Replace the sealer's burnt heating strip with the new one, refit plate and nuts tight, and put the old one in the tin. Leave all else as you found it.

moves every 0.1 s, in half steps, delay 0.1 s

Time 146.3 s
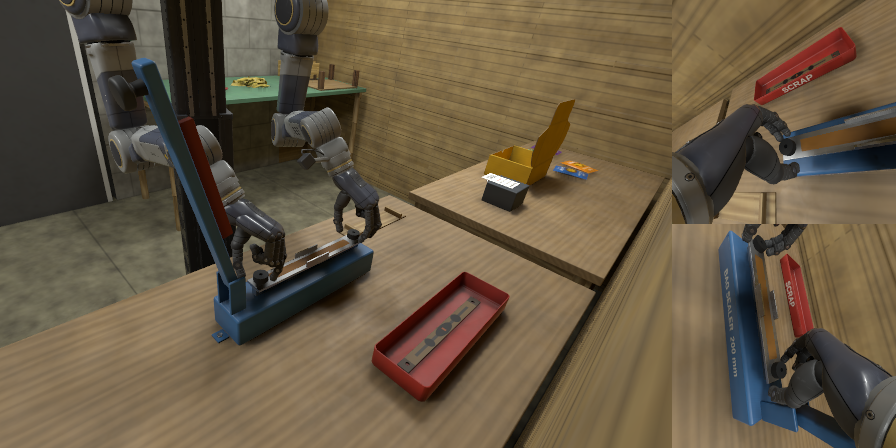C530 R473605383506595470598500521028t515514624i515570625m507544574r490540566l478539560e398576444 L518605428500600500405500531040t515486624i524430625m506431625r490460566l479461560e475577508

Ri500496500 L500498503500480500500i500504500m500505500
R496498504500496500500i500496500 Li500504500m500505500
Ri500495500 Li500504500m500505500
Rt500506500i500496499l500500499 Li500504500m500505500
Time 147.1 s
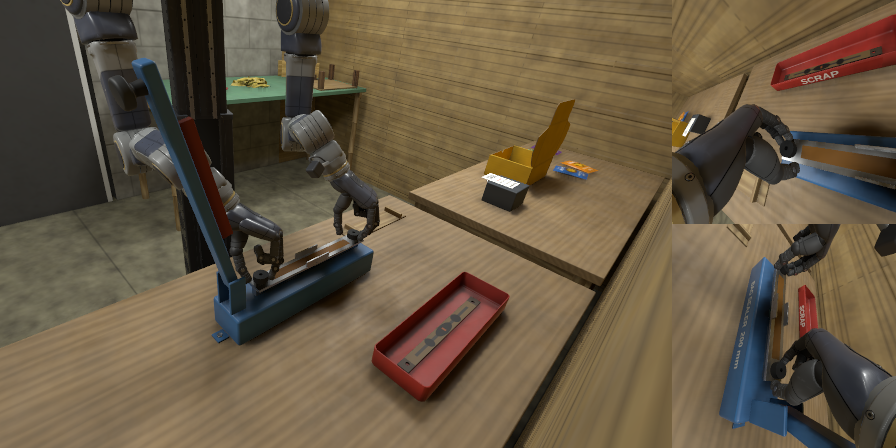C530 R474605383511595471593500537012t516527623i516564625m507544571r490540563l479539557e399575443 L518605428501600500401501515033t515486624i524439626m506437625r490460566l479461560e477577506

R496498501500546500500m500500497r500500497 L496500501500546500500t501483497i499506497m500509497r500500497l500500497
R496498501499556501500m500500497r500500497l500500498 L494498500500556500500t501483497i499508497m500509497l501500497
R497498500499558501500m500500497r500500497l500500498 L493498501500558500500r500500497l501499497
R496498498499558499500t504512497m500500497l500500498 L494498500500558500500t500487497i498511497m500510497r500500497
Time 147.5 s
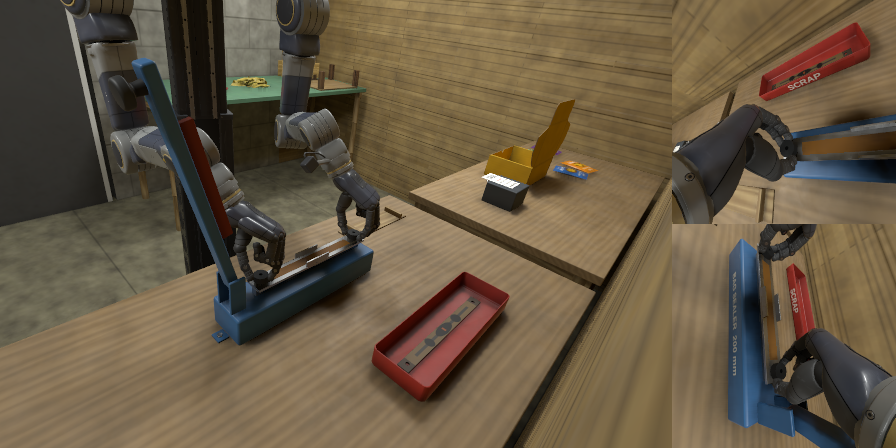C530 R474605384500595469600501504011t513527623i516563625m507544568r490540560l479539554e395576447 L518605428500600500411500546019t517475623i524439625m506441625r491460563l479461557e469576513

R496498498499558499500m500500497r500501498l500501498 L493498498500558500500t498487497l500500498e470496509
R496498498500560500500 L492498500500560500500r499500497l500500498
R496498498500560500500t505512497m500501498l500501499 L493498501499560501500l500500498
R497498500499560501500r499501499l500501499e522498506 L493498501499560501500r500499497l500499498
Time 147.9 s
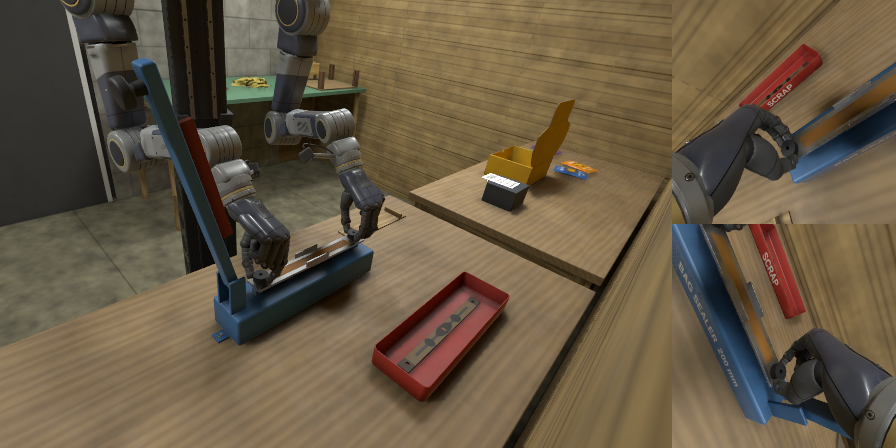C530 R474605383488595472592501461012t513527623i516562625m507544564r490541557l479540552e395576448 L519605428500600501440500580019t518475624i524439626m506442625r490460560l479460554e465576513

R497498500499560501500 L493500501500558500500
R497498500499558501500t507513497i502484495r500501499l500501499 L491500503500558500500t494487496l500499498
R494498500497558500500 L491498503500560500500r499499499
R494498500499560499500 L493498504500560500500
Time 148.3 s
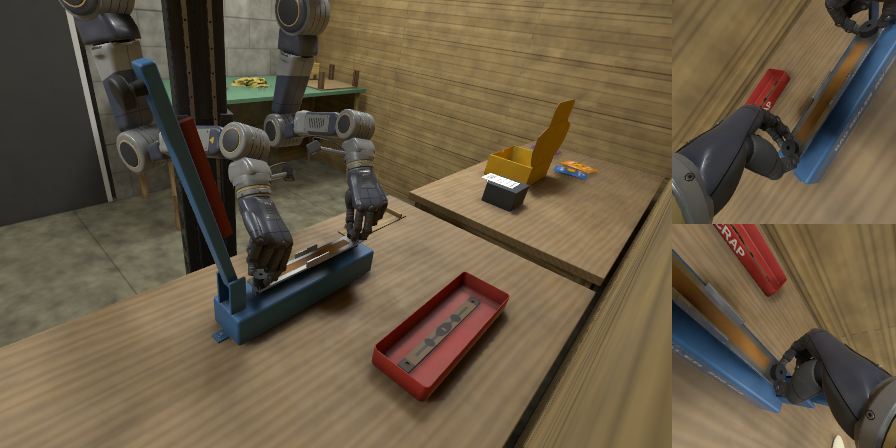C530 R474605383478595479571501430012t512526623i517561625m507545563r490542557l478541551e400576448 L519605427500600500473500596018t520475624i524439626m506443625r490459557l479459552e467576511

R494498500500560500500t509514496r499501499 L493498504500560500500
R497498503500560500500 L493498504501560501500t491487496r500498499l500499500
R501498504500560500500t510517496i502483495 L493498504501560501500
R504498504500560500500 L494498506501562501500t489487496
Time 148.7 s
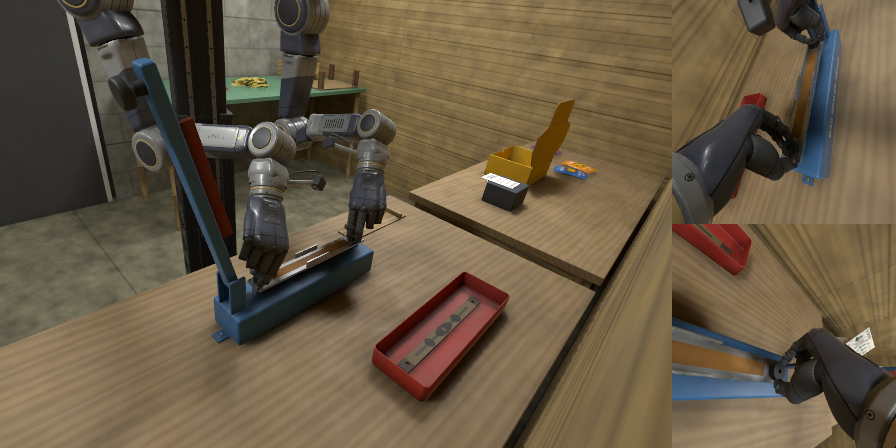C530 R473605382470595491529500404010t511528623i517560625m507545563r490543556l478542551e413572447 L518605427501600500522500598018t521475623i524439626m506444625r490458556l478458551e477577504

R504496504500558500500 L494500506501562501500
R504498504500558500500t514516495 L500500506500560500500t487487496i499509497
R506498503499556501500 L500498506500556500500
R507496504499538501500 L503498506501538501500
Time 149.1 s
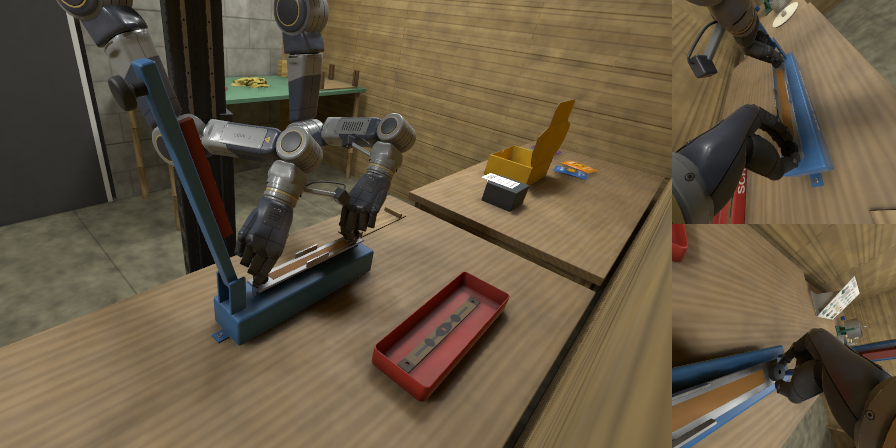C530 R473605383469595505486500401010t509528623i517559625m507545563r489543556l478542551e425565444 L517605427501600500561500579018t522474623i524440625m506443625r490457556l478458551e487576498

R510496504
L503498506500506500500
hold
Rt511511498i501488496 Lt493490498i499507498m500506497
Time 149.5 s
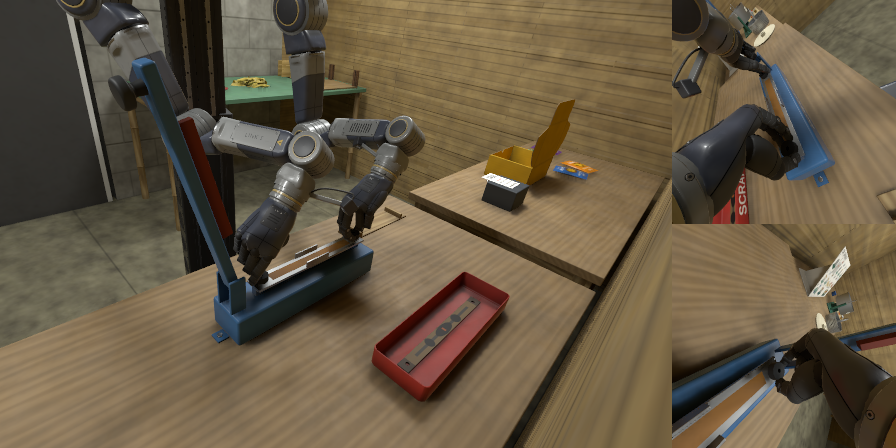C530 R472606383469595508475500403007t510530623i516558625m507545563r489543556l478542551e427564444 L517605427500600500569500572018t523475623i524440626m506443625r490457556l478458551e489576497

R513494502t504504500i500495499 Lt495496499i500503499m500503499
R513492502t500499500i500501500 L503496506t499501500i500499500m500499500
R513490502500498497500t501499500i501502500 L503494506500500500500t498503500i500498500m500498500
R510486502500494497500t502498499i501502499 L501490504500496500500t498504500i499498499m500497499
R506472503499478499500t502497499i500501499 L498476504501478501500t500505500i499498499m500497499
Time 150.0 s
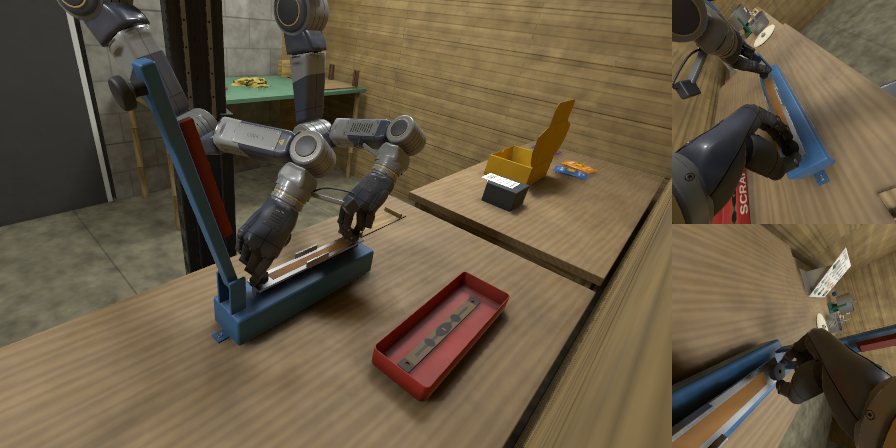C530 R474605383469595508476501403014t508526623i516563626m507545563r489543556l478542551e427564444 L518605427500600499569500572023t523476623i524436626m506440626r490457556l478458551e489576497

R500460506499458499500t504490500i500512499m500500503r500498503l500499501 L498460504501458499500t497511501i500486499m500483499r500500503l500500502
R496454507499438499500t504481502i499522500m499498507r500498506l501498505 L496452504501438499500t495517501i500478499m500474499r500501504l501502505
R491452508500424500500t504486501m499498508r500499504l500499504e443530515 L491452503500426500500t494512501i500483500m500481500r500504505l501504504
R481456524500418500500t502493501i499509500m500499507r500501505l501498504 L480456516500420500500t496505500i500493500m500492500r500502505l501502504
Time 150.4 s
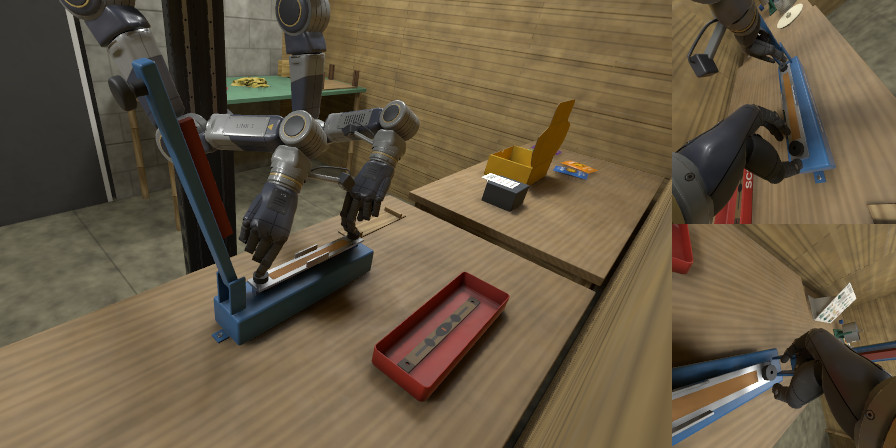C530 R474596384469595496514500401034t513512624i515579625m506544568r490540560l478540554e417570447 L518596428500600500538500593056t519490625i524419625m506419625r490458559l478459554e481577501

R469462540500420500500i500502500m500500504r500500505l501498503 L465462533500418500500t497499500r500499504l500500503
R459470556500426500500t501500500l501499503 L454472544500424500500r500499503l500499503
R455476560500432500500 L448478550500434500500r500500502l500500502
R462484550500448500500m500500501l500500501 L457484541500448500500
